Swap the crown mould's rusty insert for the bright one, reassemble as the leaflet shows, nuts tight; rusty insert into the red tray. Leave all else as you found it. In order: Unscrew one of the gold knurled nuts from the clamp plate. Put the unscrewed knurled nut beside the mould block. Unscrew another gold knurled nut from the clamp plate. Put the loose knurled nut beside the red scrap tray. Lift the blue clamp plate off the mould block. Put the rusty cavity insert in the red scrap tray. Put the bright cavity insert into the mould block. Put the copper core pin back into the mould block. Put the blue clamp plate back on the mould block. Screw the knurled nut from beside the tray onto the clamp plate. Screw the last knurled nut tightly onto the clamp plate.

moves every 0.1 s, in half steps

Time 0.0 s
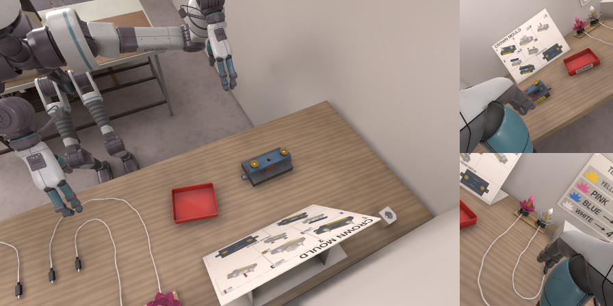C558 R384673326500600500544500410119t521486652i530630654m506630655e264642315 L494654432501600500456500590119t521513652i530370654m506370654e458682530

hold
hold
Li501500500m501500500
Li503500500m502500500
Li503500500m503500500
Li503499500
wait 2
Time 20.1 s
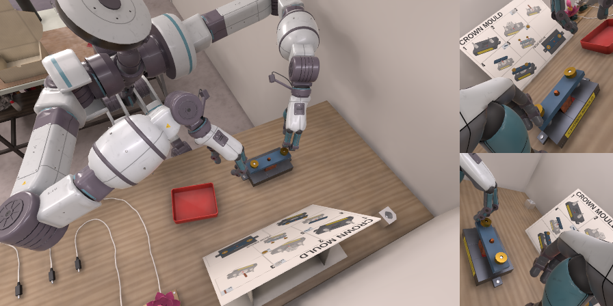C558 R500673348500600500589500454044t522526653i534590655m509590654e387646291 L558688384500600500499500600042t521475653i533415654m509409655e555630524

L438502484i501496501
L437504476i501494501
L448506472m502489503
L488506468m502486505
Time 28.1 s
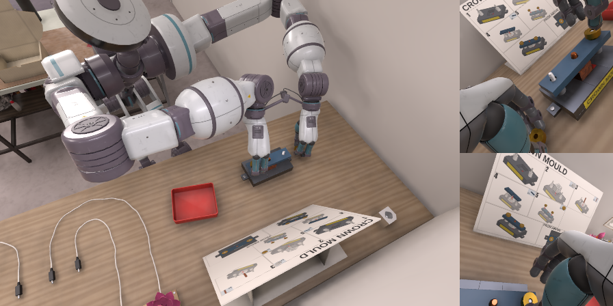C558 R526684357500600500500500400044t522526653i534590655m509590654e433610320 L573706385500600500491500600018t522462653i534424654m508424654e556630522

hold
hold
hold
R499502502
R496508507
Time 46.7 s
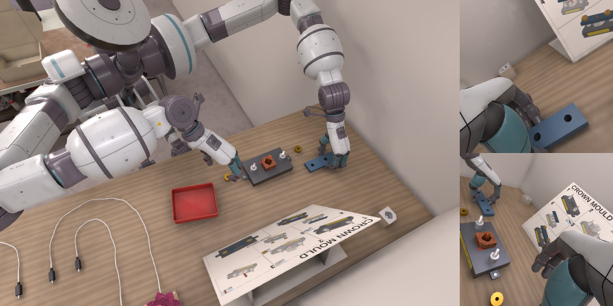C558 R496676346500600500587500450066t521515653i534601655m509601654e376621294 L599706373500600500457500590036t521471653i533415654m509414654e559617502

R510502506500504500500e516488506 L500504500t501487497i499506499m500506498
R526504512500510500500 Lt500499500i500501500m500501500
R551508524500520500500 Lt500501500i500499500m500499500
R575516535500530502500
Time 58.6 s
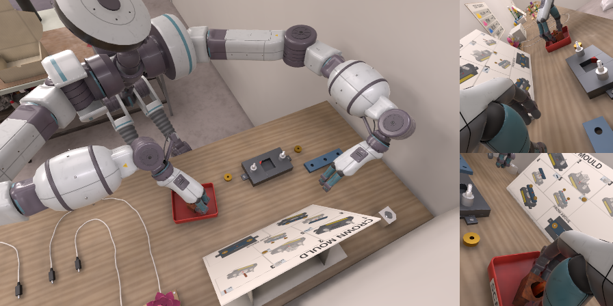C558 R472700328500600501582500443040t521528653i534587654m509588654e346636291 L594691344499600497581502559044t521462653i534397654m509397655e567641455

Rt505540486 L451512528503556503500
L465530519503540503500t500498500
L480548509502522501500
L493544504t500498500
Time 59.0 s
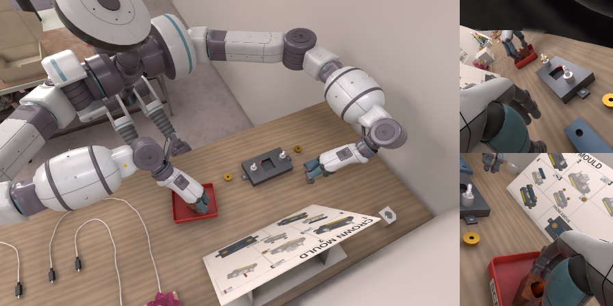C558 R472700328500600501582500443040t522528653i534587654m509588654e346636291 L586696349498600498596502528042t522460653i534397654m509397655e567643453

L499528502
Lt500498500
L498504500
hold
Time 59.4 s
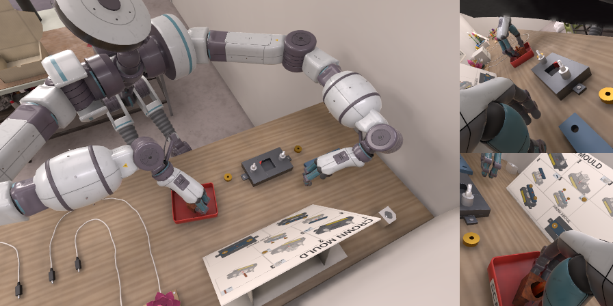C558 R472700328500600500582500443040t522528653i534587654m509588654e346636291 L585701350498600499596502527040t522458653i534397654m509397655e567645453

L500500500t500498500
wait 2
Lt499498500
hold
Lt500498500
Lt500498500
Lt500498500
Lt500498500
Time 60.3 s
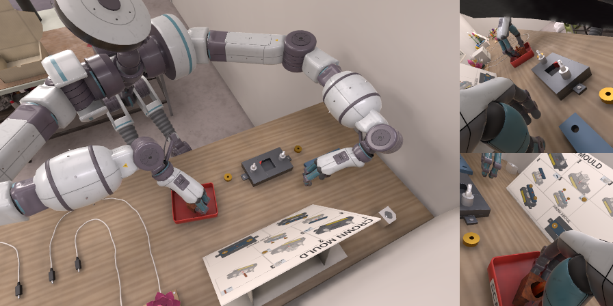C558 R472700328500600500582500443040t522528653i534587654m509588654e346636291 L585701350498600499596502527034t522452653i534397654m509397655e567645453

Lt500498500
Lt500498500
Lt500498500
Lt500498500
Lt500501500i500501500m500501500
Lt501490496i500507500m500507499
Lt500501500i500502500m500502500
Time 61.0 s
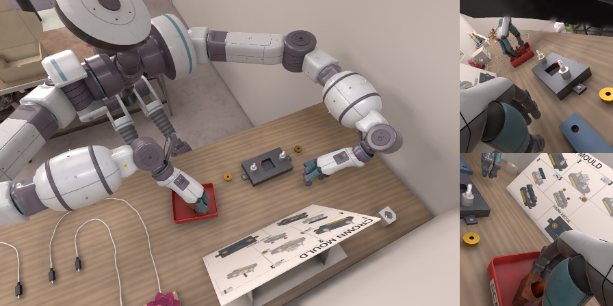C558 R472700328500600500582500443040t522528653i534587654m509588654e346636291 L585701350498600499596502527029t522448653i533399655m509399654e567645453

Lt499500501i500504500m500504500
Lt499504502i500505500m500504500
Lt500500501i500505500m500505500
Li500505500m500505500
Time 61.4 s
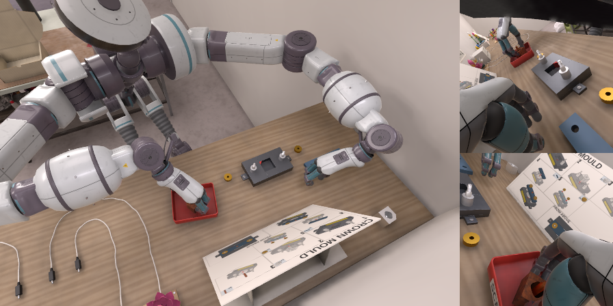C558 R472700328500600500582500443040t522528653i534587654m509588654e346636291 L585701350498600499596502527023t521449653i533405655m509405654e567645453

Li500505500m500505500
Li500505500m500505500
Li500505500m500505500
Li500505500m500504500
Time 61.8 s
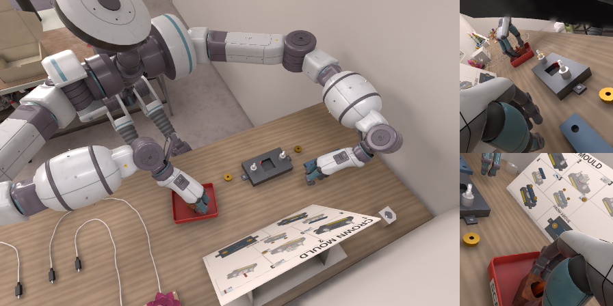C558 R472700328500600500582500443040t522528653i534587654m509588654e346636291 L585701350498600499596502527017t521448654i533411655m509410654e567645453

Li500505500m500505500
Li500505500m500504500
Li500505500m500504500
Li500505500m500504500
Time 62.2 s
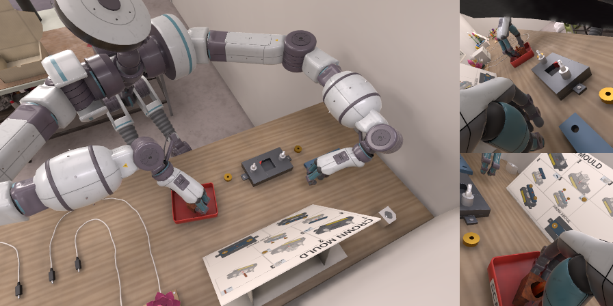C558 R472700328500600500582500443040t522528653i534587654m509588654e346636291 L585701350498600499596502527011t521448654i533418655m509416654e567645453

Li500505500m500504500
Li500505500m500504500
Li500505500m500505500
Li500505500m500504500
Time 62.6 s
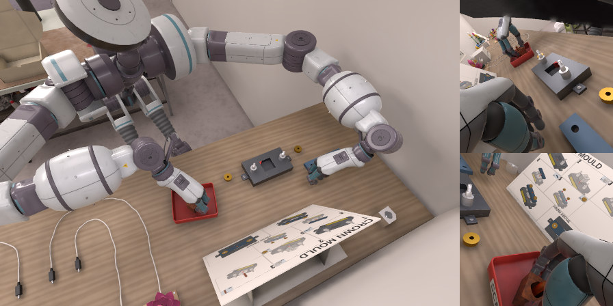C558 R472700328500600500582500443040t522528653i534587654m509588654e346636291 L585701350498600499596502527005t522448654i533424655m509422654e567645453

Lt500502500i500505500m500507500
L500492500t500511500i501500500m500502500
L500482500t500514500i500495500m500497500
L503462497500496500500t500515500i500491500m500492500
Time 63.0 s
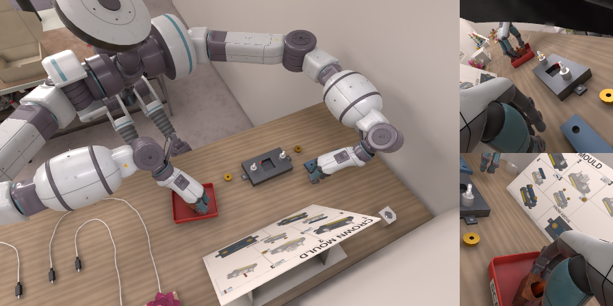C558 R472700328500600500582500443040t522528653i534587654m509588654e346636291 L585699349498600499596502527011t522456654i534426655m509425654e567644453

L513444493500486500500t500513500i500489500m500490500
L529446485498466500500t500512500i500489500m500489500
L545468475496446501500t500511500i500489500m500489500
L556490468495432503500t500511500i500489500m500489500
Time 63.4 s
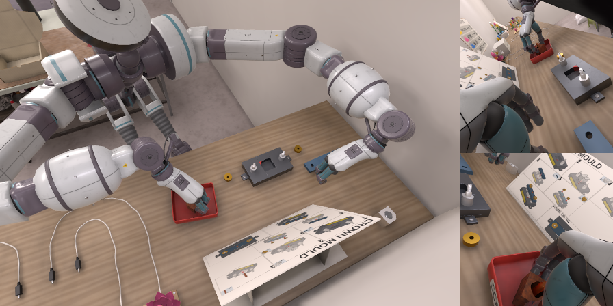C558 R472700328500600500582500443040t522528653i534588654m509588654e346636291 L591689346498600498587503548039t521472654i534412655m509412654e566640454

L559498465494428501500t500512500i500489500m500489500
L559500465494426501500t500510500i500491500m500490500e504504540
L559498465494426499500i500494500
L559500465494426499500
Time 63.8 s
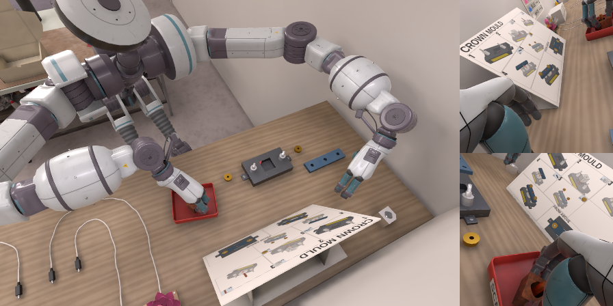C558 R472700328500600501582500443039t522528653i534588654m509588654e346636291 L602689339498600494556506583062t521483654i534401655m509400654e567640460

L559500463492426500500
L559502465492426500500
L557502465494426499500
L557502463494428499500
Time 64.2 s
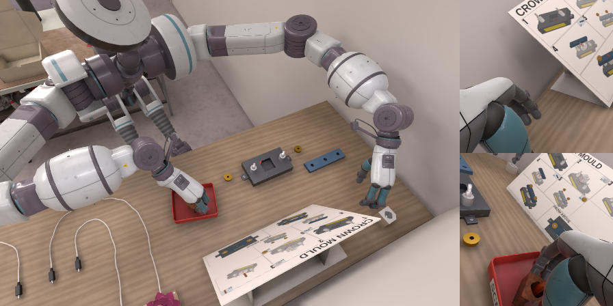C558 R472700328500600500582500443039t522528653i534588654m509588654e346636291 L615689331501600490505510599066t521485654i534399655m509399654e567635462

L555502464494428499500
L555504464495438497500
L552504460497456497500
L543506465497474497500
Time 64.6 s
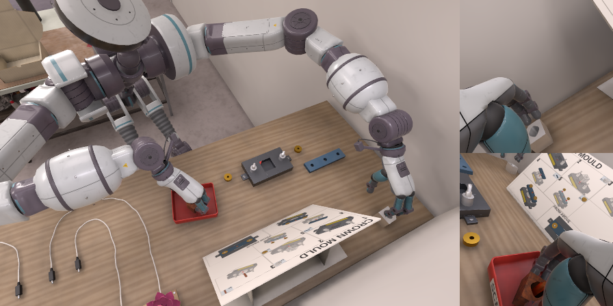C558 R472700328500600500582500443039t522528653i534588654m509588654e346636291 L627689323505599488459513590066t521485654i534399655m509399654e564627454

L531506474
L519504485
hold
hold
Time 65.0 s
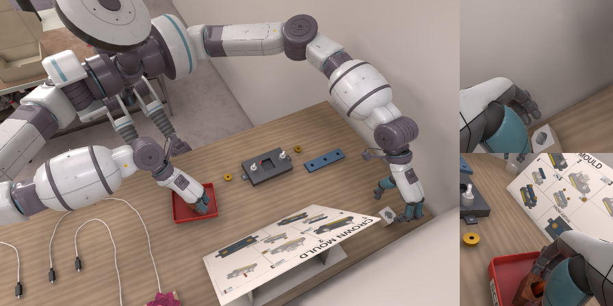C558 R472700328500600500582500443039t522528653i534587654m509588654e346636291 L633690318506599488452514587066t521485654i534399655m509399654e563628448

hold
L501502498t500498500
L507514488498498499500t500494500i500504500m500504500
L511526479495498497500t500494500i500505500m500505500
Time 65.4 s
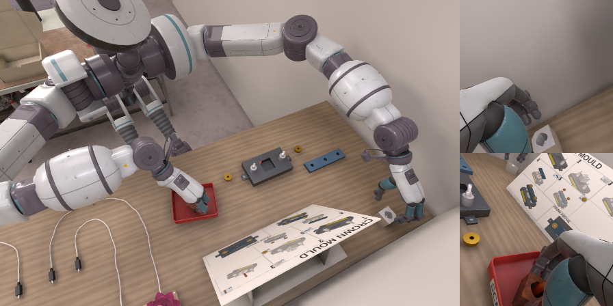C558 R472700328500600500582500443039t522528653i534588654m509588654e346636291 L633690317507599487452515586063t521483654i534400655m509399654e563629447

L508536482i500505500m500505500
L504538491498500499500t500496500i500505500m500505500
L501532498t500496500i500505500m500505500
L500526502t500496500i500505500m500505500
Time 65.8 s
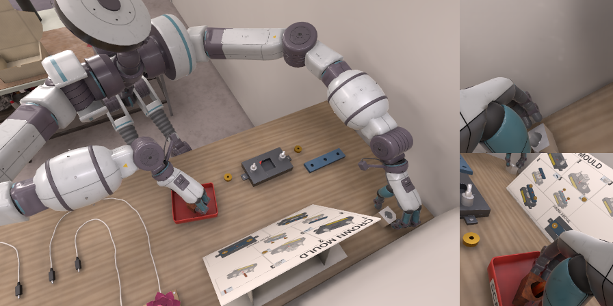C558 R472700328500600500582500443039t522528653i534588654m509588654e346636291 L635698315508599485452517586050t522477654i534406655m509406654e563633445

L500518500t500496500i500506500m500505500
L500512500t500495500i500501500m501500500
Lt500495500m500499500
Lt500493498i499505499m500504499
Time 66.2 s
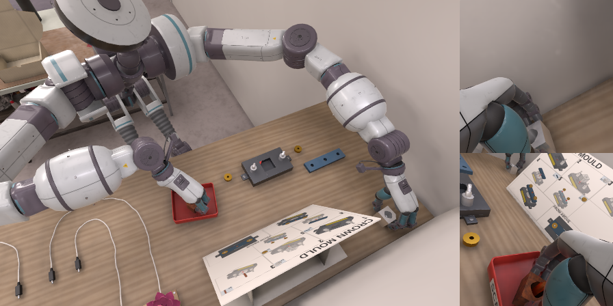C558 R472700328500600501582500443039t522528653i534588654m509588654e346636291 L635701314508598485452517586045t522474654i534409655m509408655e564634444

Lt502478494i498514497m499512497
Lt503464488i498522495m499519494
Lt504460486i498522494m499520493
Lt504460486i498523494m499520493
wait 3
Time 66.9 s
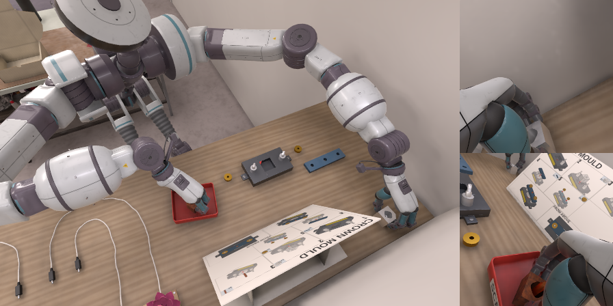C558 R472700328500600500582500443039t522528653i534588654m509588654e346636291 L635701315508599485452517586040t522471653i534411654m509410654e564634444

L500496502
L500492502
L496480507
L487464515500504498500
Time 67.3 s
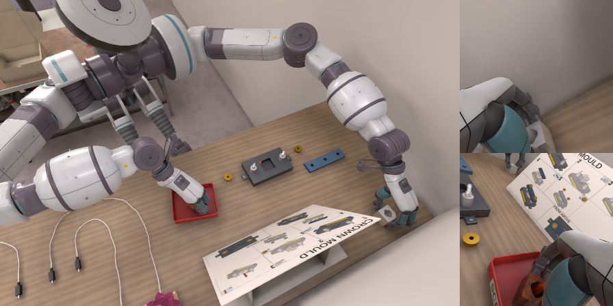C558 R472700327500600501582501443039t522528653i534587654m509588654e346636291 L634700315508599485452517586040t522471653i534411654m509411654e564633445

L472448528500516498500
L456446538500530500500
L449462543498544500500
L446480540499554502500
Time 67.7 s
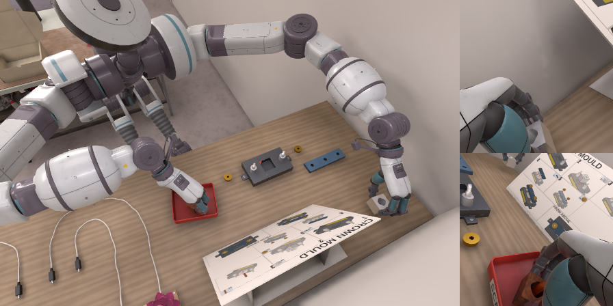C558 R472700328500600501582500443039t522528653i534588654m509588654e346636291 L625691323506598483475518595040t522471653i534411654m509411654e566633457

L445494538500560502500
L445496534500560502500
L445496534500560502500
L444496532500562502500
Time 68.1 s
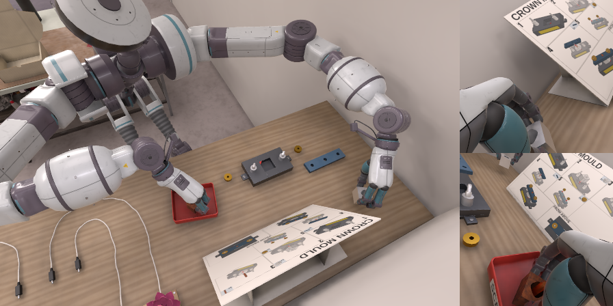C558 R472700328500600501582500443039t522528653i534587654m509588654e346636291 L615691330500599483512517598040t522471653i534412654m509411654e568641463

L446498532500562502500
L446498532501560504500
L444498532501560504500
L444498532500560502500
